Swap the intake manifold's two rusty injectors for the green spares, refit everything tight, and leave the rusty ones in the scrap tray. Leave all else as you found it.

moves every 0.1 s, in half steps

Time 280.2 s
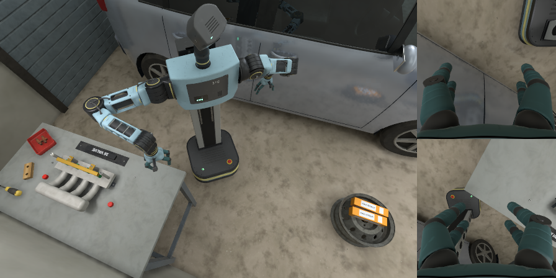C562 R426734339500600500404500473069t518457631i519543631m481542631r481458631e363682383 L587818524499600499404499473112t518566631i519434631m481434631r481566631e596710469

B518503531
B521504537
B523505542
B526505547
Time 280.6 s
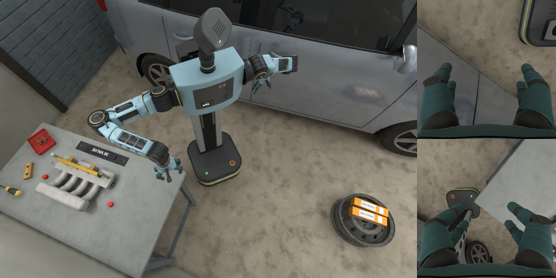C562 R441734326500600500407500463069t518457631i519543631m481542631r481458631e375682363 L581818527500600499407499463112t518566631i519434631m481434631r481566631e597710474

B529505551
B531506555
B533507560
B535508564
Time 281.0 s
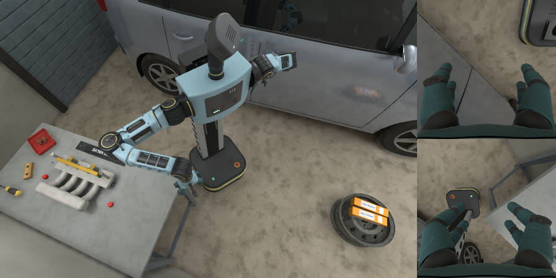C562 R467734309500600500415500448069t518457631i519543631m481542631r481458631e396682334 L572818531500600499415499448112t518566631i519434631m481434631r481566631e596710481

B538509568
B540509571
B541509574
B542510577
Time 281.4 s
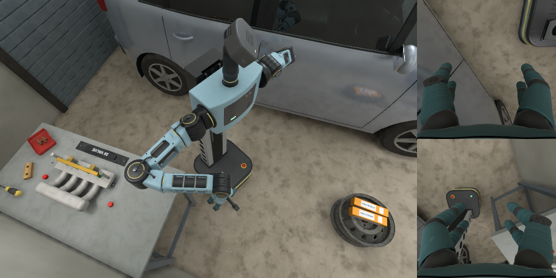C562 R505734295500600500428500431069t518457631i519543631m481542631r481458631e429682304 L560818533500600499428499431112t518566631i519434631m481434631r481566631e594710490

B544511579
B545511581
B546511583
B546511584
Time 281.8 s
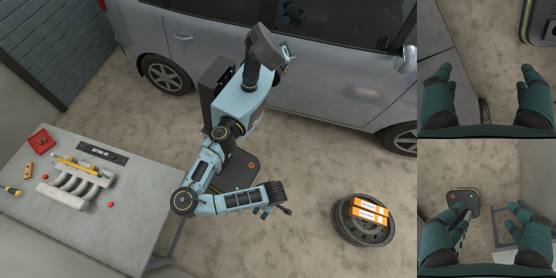C562 R550734289500600500447500415069t518457631i519543631m481542631r481458631e475682279 L546818533500600499447499415112t518566631i519434631m481434631r481566631e589710500

B547511585
B547511586
B547511586
B547511586
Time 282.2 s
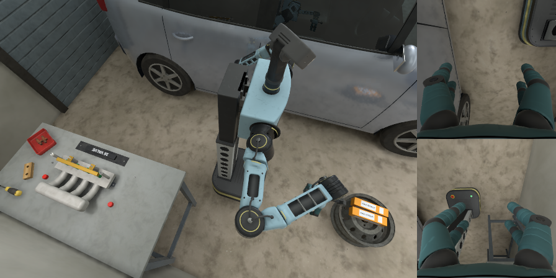C562 R598734294500600500470500405069t518457631i519543631m481542631r481458631e528682265 L531818529500600499470499405112t518566631i519434631m481434631r481566631e581710508

B547511585
B547511584
B546511582
B545511581
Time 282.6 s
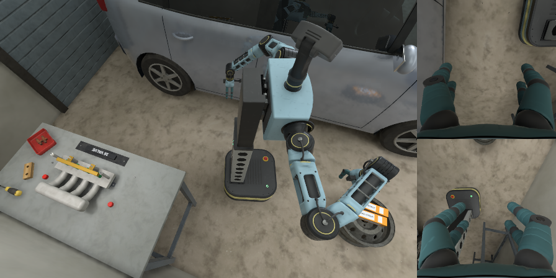C562 R643734311500600500495500400069t518457631i519543631m481542631r481458631e582682266 L518818522500600499495499400112t518566631i519434631m481434631r481566631e572710514

B544510579
B542510577
B541509574
B539509571
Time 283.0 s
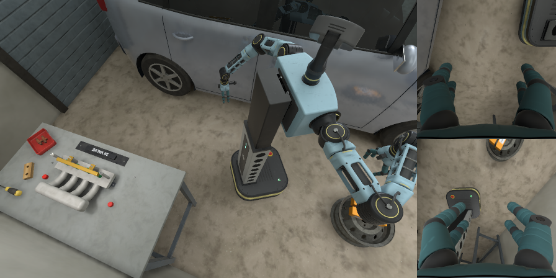C562 R678734337500600500519500402069t518457631i519543631m481542631r481458631e630682278 L508818512500600499519499402112t518566631i519434631m481434631r481566631e563710517

B537508567
B535508563
B533507559
B531507556
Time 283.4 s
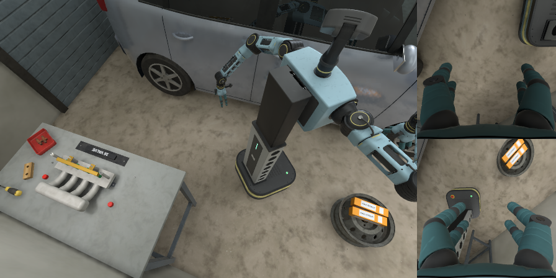C562 R703734364500600500537500407069t518457631i519543631m481542631r481458631e666682297 L501818503500600499537499407112t518566631i519434631m481434631r481566631e554710518

B529506551
B526505546
B523504541
B520504536
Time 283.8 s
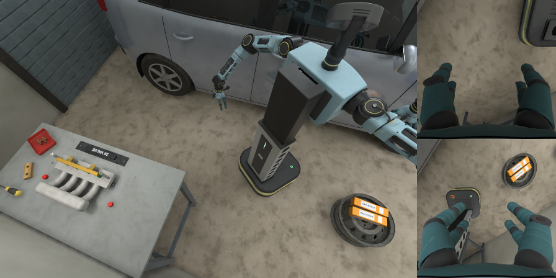C562 R717734387500600500550500414069t518457631i519543631m481542631r481458631e691682315 L498818495501600499550499414112t518566631i519434631m481434631r481566631e548710518

B517503531
B514503526
B511502520
B508501514
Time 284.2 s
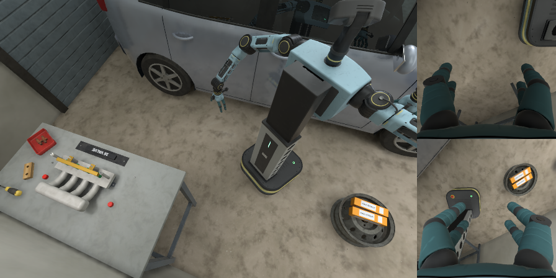C562 R724734400500600500557500418069t518457631i519543631m481542631r481458631e703682327 L496818491501600500557499418112t518566631i519434631m481434631r481566631e544710518

B505500508
hold
hold
hold
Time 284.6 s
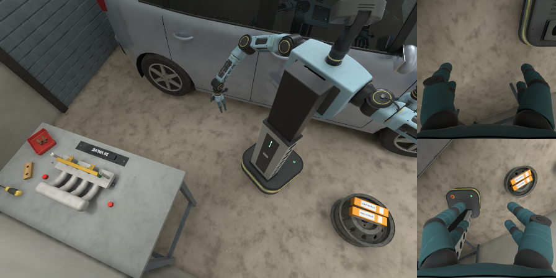C562 R725734402500600500558500419069t518457631i519543631m481542631r481458631e706682329 L496818490501600500558499419112t518566631i519434631m481434631r481566631e544710517

hold
hold
hold
R500502500 L500502500
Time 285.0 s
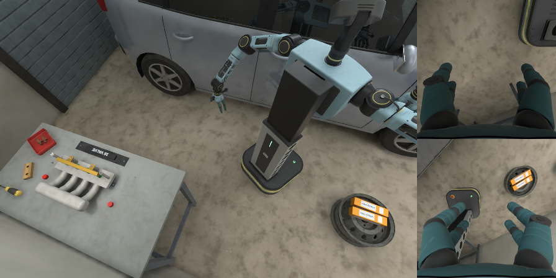C562 R725734402500600500558500419069t518457631i519543631m481542631r481458631e705682329 L496818490501600500558499419112t518566631i519434631m481434631r481566631e544710517

R500506500e500506500 L500506500e500506500
R500514500e500514500 L500514500e500514500
R501522498e500524500 L500522500e500522500
R501530498e500532500 L500530500e500530500
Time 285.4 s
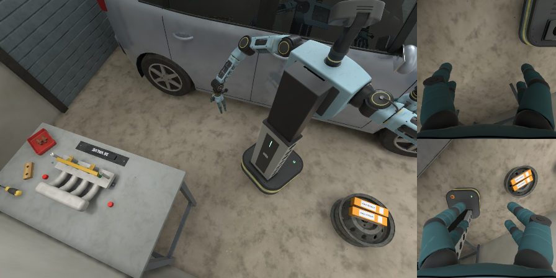C562 R725736402500600500558500419069t518457631i519543631m481542631r481458631e705684329 L496820490501600500558499419112t518566631i519434631m481434631r481566631e544712517

R501538498e500540500 L501538498e500538500
R500546500e500546500 L501546498e500546500
R500554500e500550500 L501552498e501552498
R500562500e500552500 L500560500e500558496
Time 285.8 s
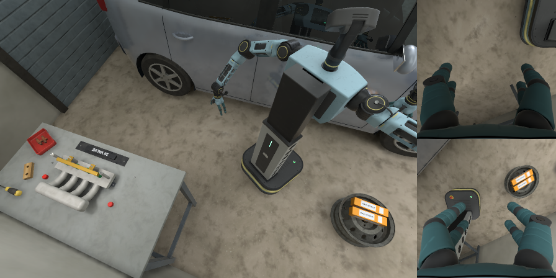C562 R725743402500600500558500419069t518457631i519543631m481542631r481458631e705691329 L496827490501600500558499419112t518566631i519434631m481434631r481566631e544720517

R500560500e500552500 L500558500e500558496
R499558497e498552499 L500558500e499556497
R501552498e498552499 L500552500e500554500
R501550498e500552500 L500552500e500552500
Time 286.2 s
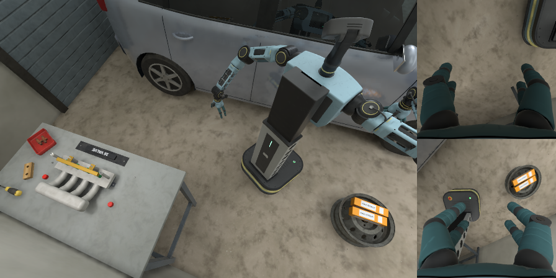C562 R725753402500600500558500419069t518457631i519543631m481542631r481458631e705700329 L496837490501600500558499419112t518566631i519434631m481434631r481566631e544729516

R500550500e500552500 L498550499e500552500
R500552500e500552500 L500552500e500552500
R500552500e500552500 L501550498e500552500
R500552500e500552500 L501552498e500552500
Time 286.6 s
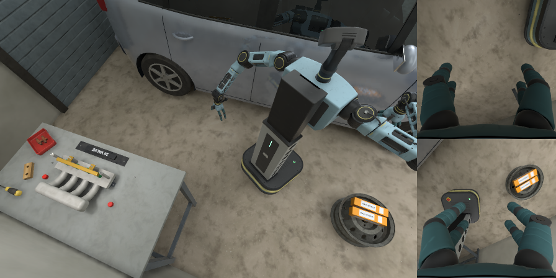C562 R725762402500600500558500419069t518457631i519543631m481542631r481458631e705708329 L496846490501600500558499419112t518566631i519434631m481434631r481566631e544738517

R500550500e500552500 L500550500e500550500
R500550500e500550500 L500550500e500550500
R500550500e500550500 L500548500e500550500
R501550498e500550500 L500548500e500550500
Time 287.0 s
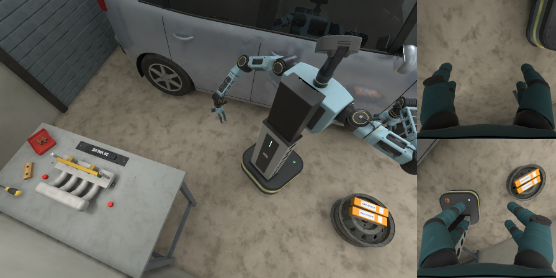C562 R725770402500600500558500419069t518457631i519543631m481542631r481458631e705717329 L496855490501600500558499419112t518566631i519434631m481434631r481566631e544747517

R501550498e498550499 L500550500e500550500
R499550497e498550499 L500550500e500550500
R498550499e500550500 L500550500e500550500
R500550500e500550500 L500550500e500550500
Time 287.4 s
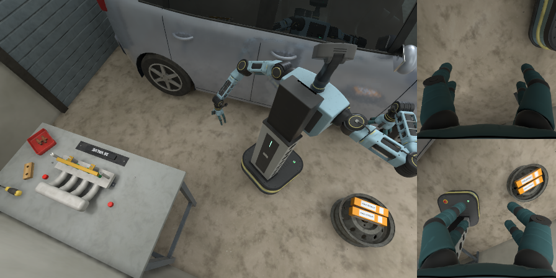C562 R725779402500600500558500419069t518457631i519543631m481542631r481458631e705725329 L496863490501600500558499419112t518566631i519434631m481434631r481566631e544755516

R500548500e500550500 L500548500e499548502
R500552500e500550500 L500550500e500552500
R500548500e500550500 L501548498e499550502
R500552500e500552500 L501552498e500552500
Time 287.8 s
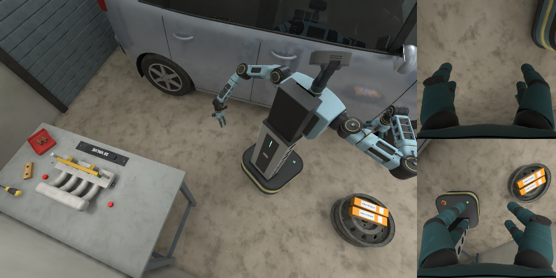C562 R725787402500600500558500419069t518457631i519543631m481542631r481458631e705734329 L496871490501600500558499419112t518566631i519434631m481434631r481566631e544764517

R500552500e500552500 L500552500e500552500
R501552498e500552500 L500552500e500552500
R501550498e500552500 L500550500e500552500
R500550500e500552500 L500548500e499550502
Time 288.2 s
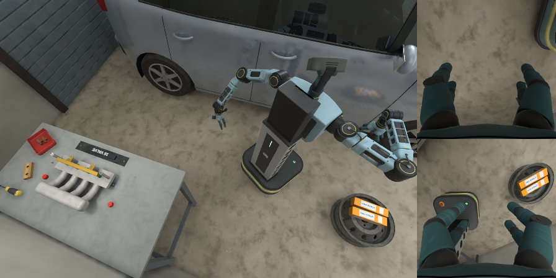C562 R725796402500600500558500419069t518457631i519543631m481542631r481458631e705742329 L496880490501600500558499419112t518566631i519434631m481434631r481566631e544772517

R500552500e500552500 L500552500e500552500
R500552500e500552500 L500550500e500552500
R500552500e500552500 L500552500e500552500
R500552500e500552500 L500552500e500552500
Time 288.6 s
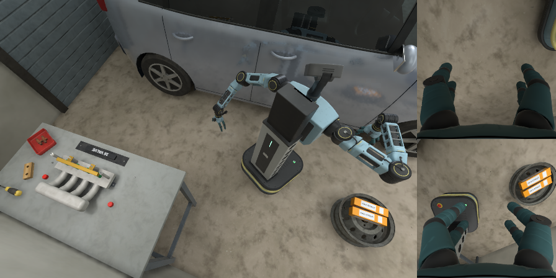C562 R725805402500600500558500419069t518457631i519543631m481542631r481458631e705751329 L496889490501600500558499419112t518566631i519434631m481434631r481566631e544781517

R500554500e500552500 L500554500e498554499
R501552498e500552500 L499552497e500552500
R501554498e500552500 L499552497e500554500
R500554500e498554499 L500552500e500554500
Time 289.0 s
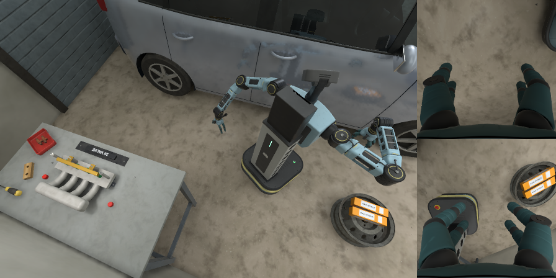C562 R725814402500600500558500419069t518457631i519543631m481542631r481458631e705760329 L496898490501600500558499419112t518566631i519434631m481434631r481566631e544790517

R498554499e500554500 L500552500e500554500
R500552500e500554500 L500554500e500552500
R500550500e500554500 L500552500e500552500
R500552500e500554500 L500552500e500552500
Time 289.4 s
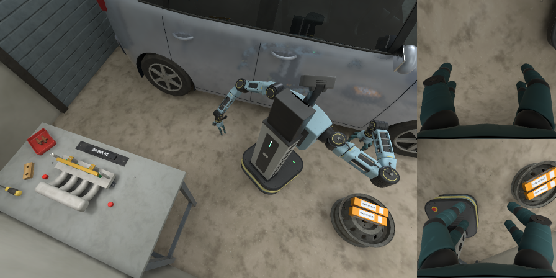C562 R725823402500600500558500419069t518457631i519543631m481542631r481458631e705769329 L496907490501600500558499419112t518566631i519434631m481434631r481566631e544799516

R500550500e500552500 L500550500e501552503
R501548498e500552500 L500546500e500548504
R501542498e500552500 L500540500e500542507
R501532498e500542500 L500532500e500534504
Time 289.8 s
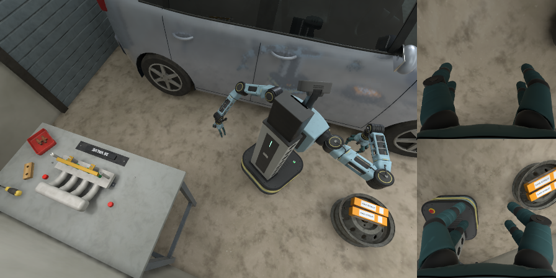C562 R725831402500600500558500419069t518457631i519543631m481542631r481458631e705778329 L496915490501600500558499419112t518566631i519434631m481434631r481566631e544807517

R500522500e500528500 L500524500e501524503
R500514500e500514500 L500514500e500514500
hold
hold
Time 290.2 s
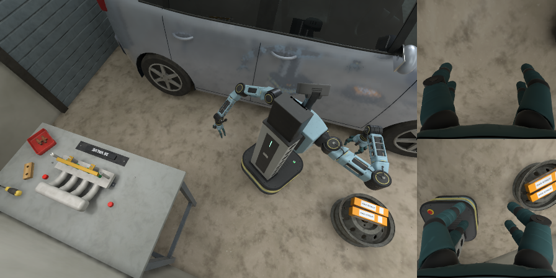C562 R725833402500600500558500419069t518457631i519543631m481542631r481458631e705782329 L496918490501600500558499419112t518566631i519434631m481434631r481566631e544810517

R500502500
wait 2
L503502499
L517508499502498497500
L545518495506494490500
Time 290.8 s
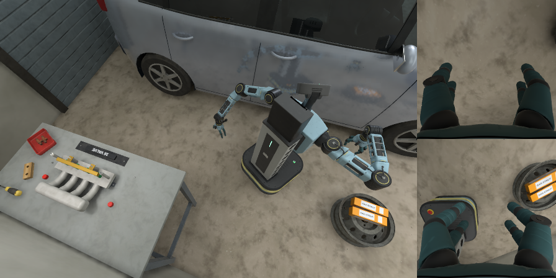C562 R725834402500600500558500419069t518457631i519543631m481542631r481458631e705782329 L498918490502600500559499419112t518566631i519434631m481434631r481566631e544810517

L582530493513490482500e499504497
L625540493519486474500e497506493
L664544502526480467500e495506492
L700540517532476461500e496508491
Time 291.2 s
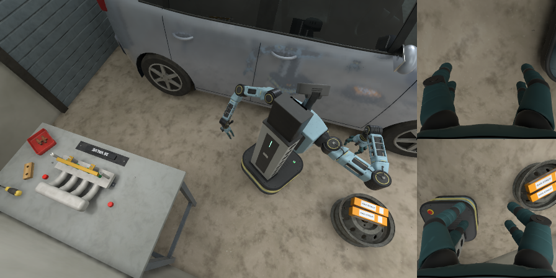C562 R725834402500600500558500419069t518457631i519543631m481542631r481458631e705782329 L520925490516598513566499425112t518566631i519434631m481434631r481566631e544811517

L729530538538472458500e496508491
L747510561544470457500e496508491
L756486585548468457500e496508491
L750458605551466461500e496506491
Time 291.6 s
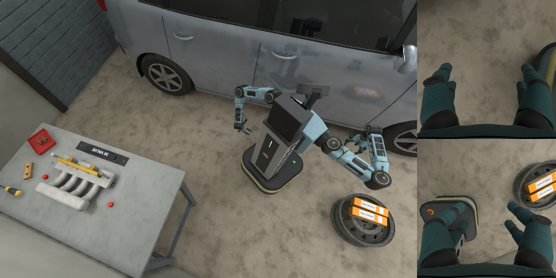C562 R725834402500600500558500419069t518457631i519543631m481542631r481458631e705782329 L560926502532586540578501437112t518566631i519434631m481434631r481566631e543812516

L736430620548464464500e495504492
L714406630546466468500e495502492
L685388630543468473500e494498494
L653380622538472477500e494498494
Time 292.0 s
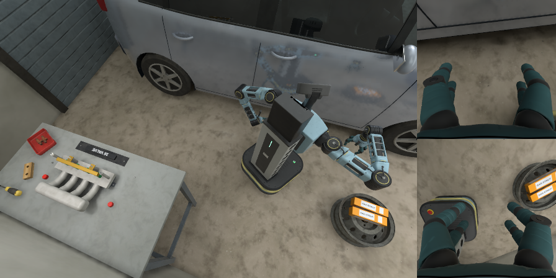C562 R725834402500600500558500419069t518457631i519543631m481542631r481458631e705782329 L595911524534566567589501454112t518566631i519434631m481434631r481566631e543812515

L621380609533476481500e493496496
L592390591528480485500e493496496
L567406570522484488500e495498497
L545430549515488491500e495498497
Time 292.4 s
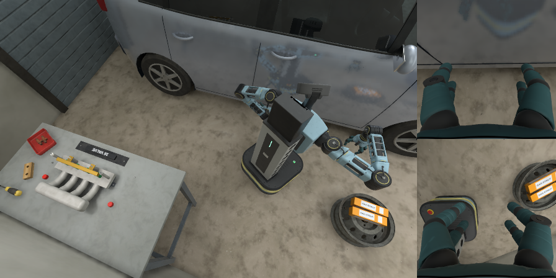C562 R725834402500600500558500419069t518457631i519543631m481542631r481458631e705782329 L610893539530553579594500465112t518566631i519434631m481434631r481566631e542811515

L525458528e497500498
L510480514
hold
hold
hold
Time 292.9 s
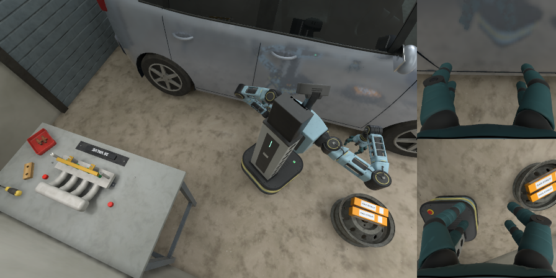C562 R725834402500600500558500419069t518457631i519543631m481542631r481458631e705782329 L612889542529550581594500467112t518566631i519434631m481434631r481566631e542811515

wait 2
R498502499
R498506499 L500506500
R498514499e500514500 L500514500e499516497
R500524500e500526500 L500524500e500526500
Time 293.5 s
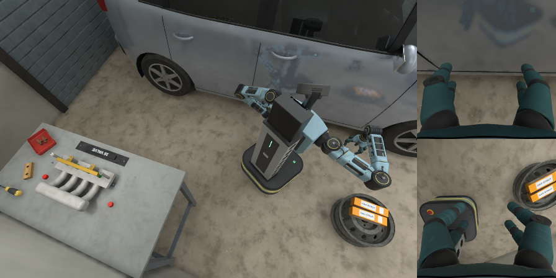C562 R725835402500600500558500419069t518457631i519543631m481542631r481458631e705782329 L612890542529550581594500467112t518566631i519434631m481434631r481566631e542812514

R500534500e500538500 L498534499e499536502
R500542500e500546500 L500542500e501544503
R498552499e500552500 L500552500e500554500
R498560499e500556500 L500560500e501560498
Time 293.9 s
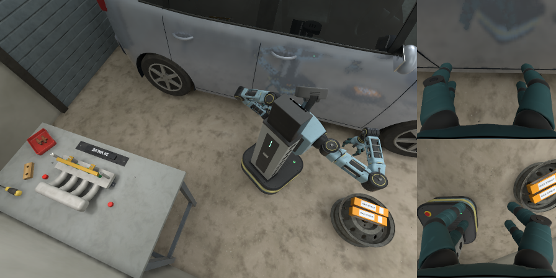C562 R725842402500600500558500419069t518457631i519543631m481542631r481458631e705789329 L612897542529550581594500467112t518566631i519434631m481434631r481566631e542819514

R498568499e500558500 L498568499e501566494
R500566500e500558500 L498566499e501564494
R500560500e500556500 L500560500e500560496
R500554500e500554500 L500556500e501556498
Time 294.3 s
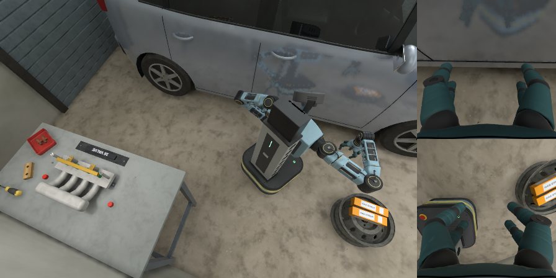C562 R725853402500600500558500419069t518457631i519543631m481542631r481458631e705799329 L612908542529550582594500467112t518566631i519434631m481434631r481566631e542829513

R498554499e500554500 L500554500e501554498
R498552499e500552500 L498552499e500552500
R498548499e500552500 L499550497e502550501
R500548500e500550500 L500548500e501550503
